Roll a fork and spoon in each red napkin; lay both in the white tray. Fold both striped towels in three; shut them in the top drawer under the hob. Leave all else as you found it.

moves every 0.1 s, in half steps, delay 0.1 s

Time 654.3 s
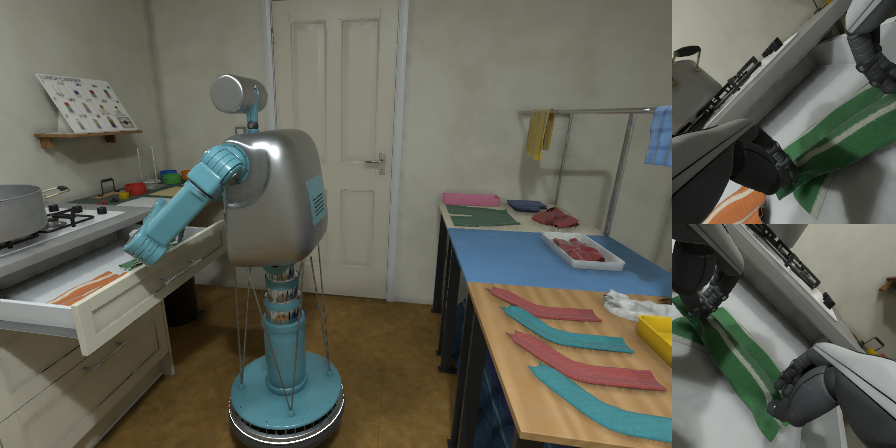C517 R336628609495600501402495518016t515531624i521562626m504562625e401584667 L322629568490599502598510483000t515460624i521453624m504451625e370592492

hold
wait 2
R500502498
R501506494
R500510490e494500493
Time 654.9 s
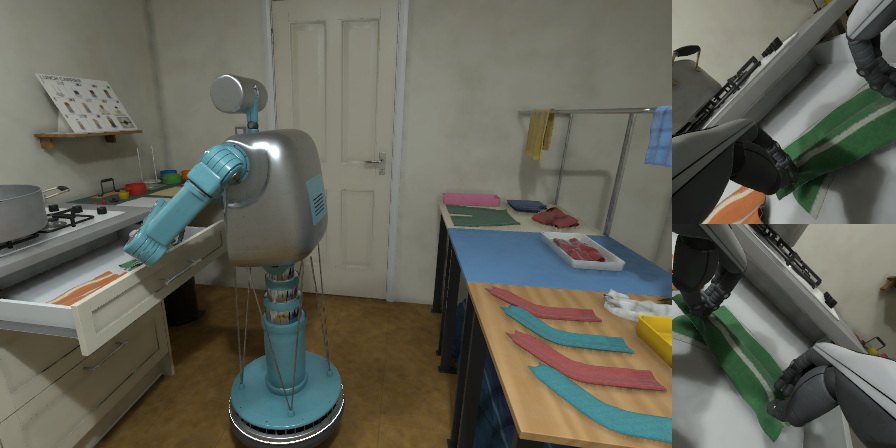C517 R336629609495600501402495518016t515531624i521562626m504562625e401585667 L322629568490599502598510483000t515460624i521453624m504451625e370592492

R499512488
R498514490
R501518494
R500520498
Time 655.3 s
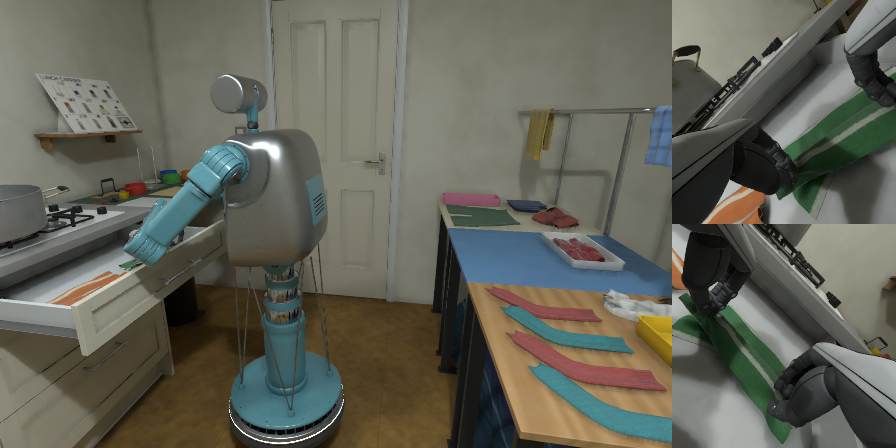C517 R335632606495600501402495518016t515531624i521562626m504562625e400585665 L322629568490599502598510483000t515460624i521453624m504451625e370592492

R500520500
R500520500
R500518500
R500516500
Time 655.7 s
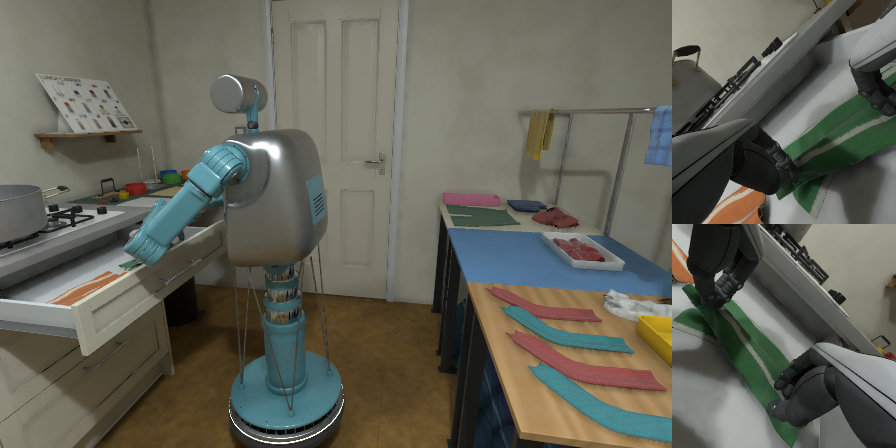C517 R335636606495600501402495518016t515531624i521562626m504562625e401587664 L322629568490599502598510483000t515460624i521453624m504451625e370592492

R500514500
Ri501502500
Rm499502501
Ri501503500
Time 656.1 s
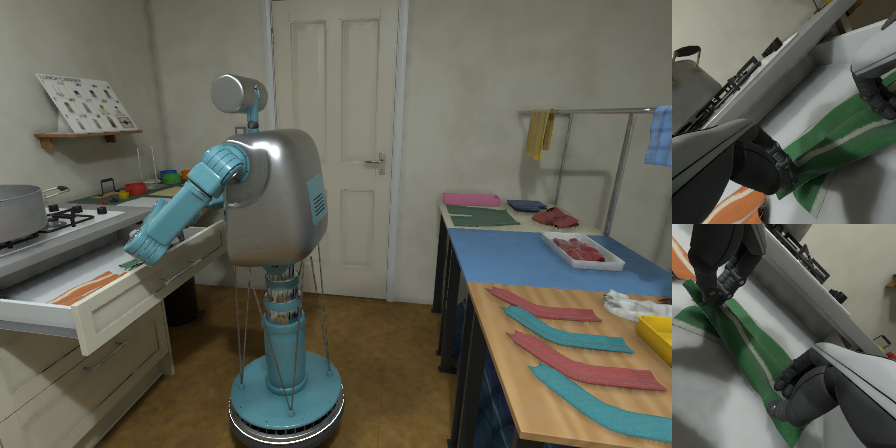C517 R335637606494600501402494518015t515531624i521560625m504561624e402588664 L322629568490599502598510483000t515460624i521453624m504451625e370592492

Ri500503501m499502502
Ri500503501m500503502
Ri500503501
hold
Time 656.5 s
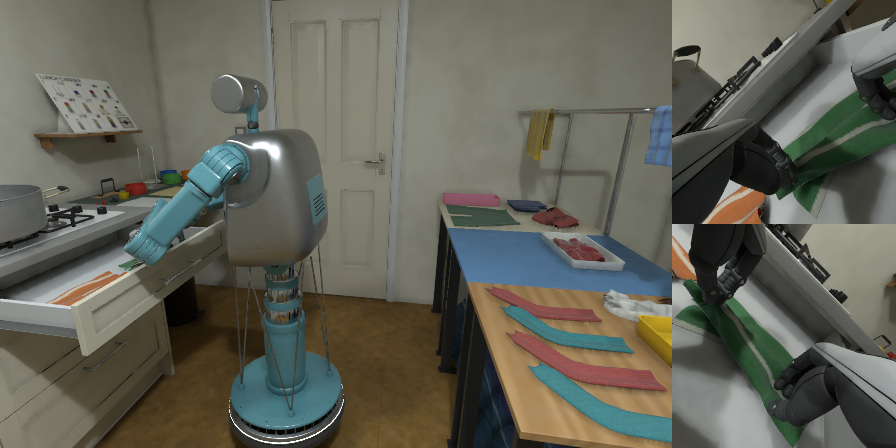C517 R335638606494600501402494518016t515531624i521562625m504562625e402588664 L322629568490599502598510483000t515460624i521453624m504451625e370592492

Rt500501500m500500501
Rt500505500i500497500m500495500
Ri500496500
Rt500505500m500494499
Rt500505500i500496500m500494500
Rt500505500i500496500m500495500
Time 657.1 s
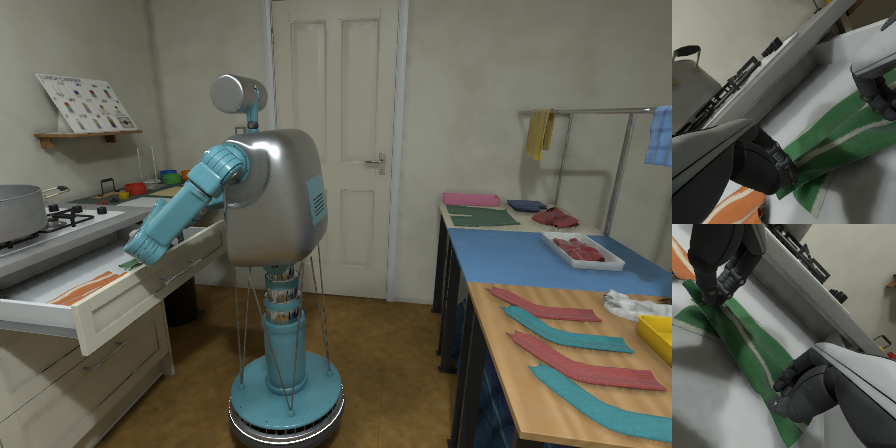C517 R335638606494600501402494518008t515535625i521559625m504557625e402588664 L322629568490599502598510483000t515460624i521453624m504451625e370592492

Rt500506500i500495500m500495500
Rt500507499i500495500m500494499
Rt500508499i500495500m500494500
Ri500494499m500494499
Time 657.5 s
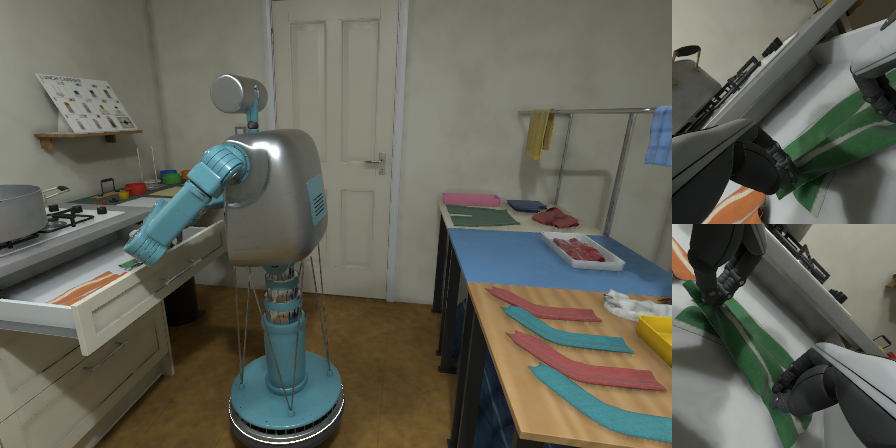C517 R335637606494600501402494518000t515540625i521555626m504552626e402588663 L322629568490599502598510483000t515460624i521453624m504451625e370592492

Rt500506499i500498499
Rt500504499i500497499m501498499
Rt501511496i499492497m501495498
Rt502519492i498487495m501493496
Rt502522490i498485494m501491496
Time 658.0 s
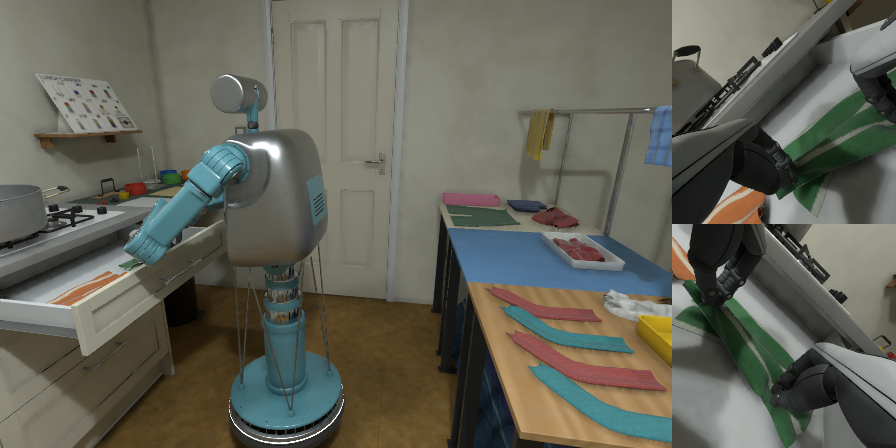C517 R335637606494600501402494518000t516542625i521552626m504550626e402588663 L322629568490599502598510483000t515460624i521453624m504451625e370592492

hold
hold
hold
hold
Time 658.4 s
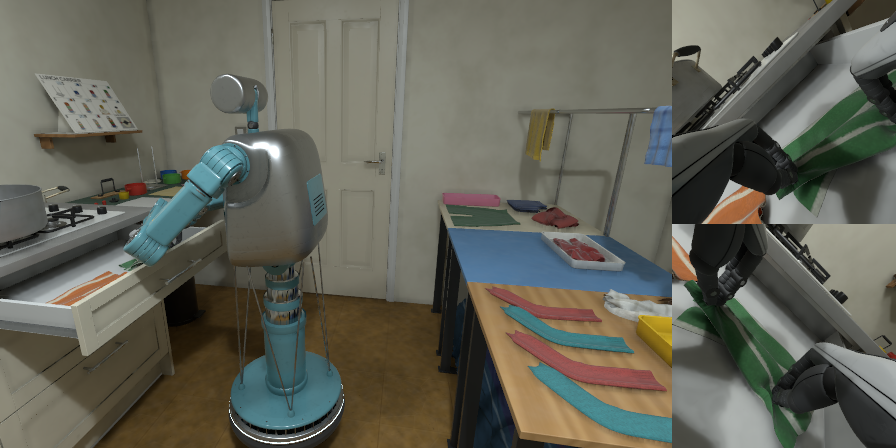C517 R335637605494600500402494518000t515545624i520552626m505546625e402588663 L322629568490599502598510483000t515460624i521453624m504451625e370592492

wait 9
R501506504
R501502504 L498498500
R499496504 L498496500
R496490503 L498494498
R496484501i500484493 L498494498
R494482501500500502500 L498494498
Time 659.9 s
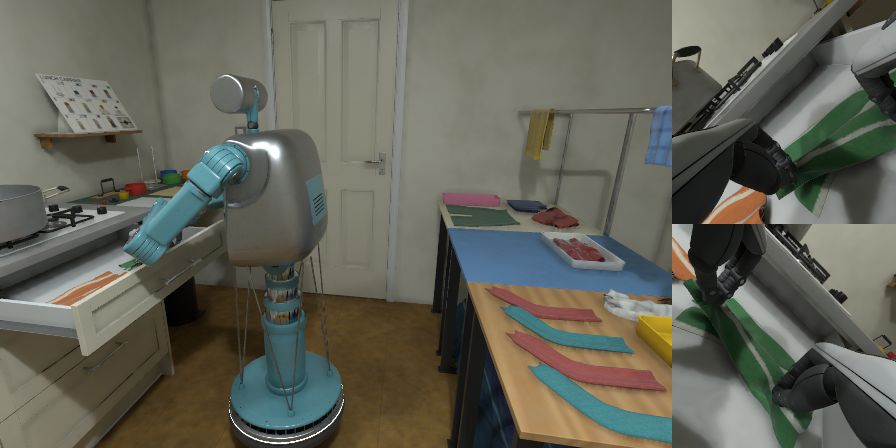C517 R335637606495600501402495518000t515545624i519553626m505546625e401587664 L321629568490599502598510483000t515460624i521453624m504451625e369592492

R494482501 L498494498
R493482504500500502500 L496494499
R493482504500500502500 L496494499
R493482506501500504500e493488506 L498494498
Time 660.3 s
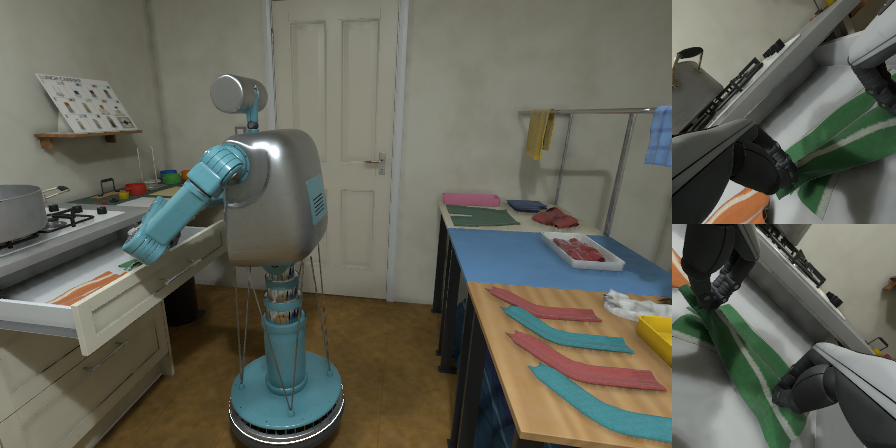C517 R334633606493600501402493518000t515545624i519553626m505546625e401586664 L321627568490599502598510483000t515460624i521453624m504451625e369591492

R491482506t501508497i501492497m499501499 L498494498
R491484506500500502500 L496494499
R489486506500500502500t501505499i501494498m499502500 L496494499
R489486508t500501499i500496499m499502501 L498494498
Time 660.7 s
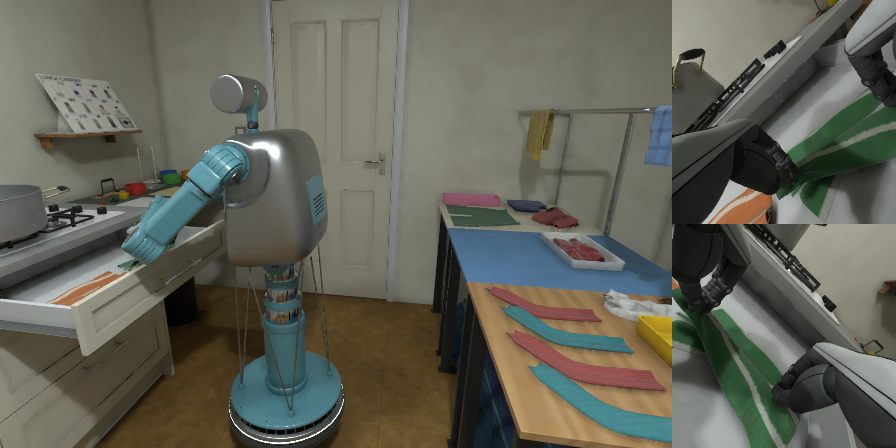C517 R332629607491600501402491518000t515545624i521553626m504547624e399584665 L320626568490599502598510483000t515460624i521453624m504451625e368591492

R489486508500500502500t500500499i500497499m499503501 L498494498
R491488506501500504500t500499499i500498499 L498494498
R493492506t500500499i500497499
R495494505t500503499i500497499m501500500 L500498498
